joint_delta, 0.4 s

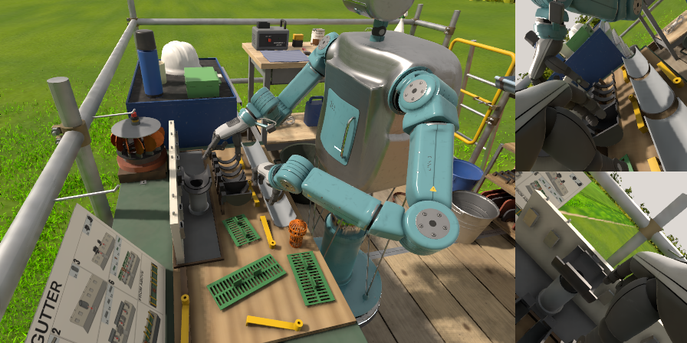R joints 40 13 -49 116 -2 -91 45, 503 -42 938, 23 1 -97, 97 11 23, 69, tips 15 -10 124, 15 104 124, 6 44 73. L joints 36 51 -44 118 83 -53 -35, 400 117 904, 6 -25 -97, -23 94 -26, 63, tips 15 -7 125, 21 -86 125, 4 -86 125. Torso joints 313. Base. Camera 616 786 1456, -22 -79 -57, -97 25 4

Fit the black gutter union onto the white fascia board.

R396569470549429566558501t500500500i500500500m500500501 L501500500501500499501501t500500500i500500500m500499500 B500500500
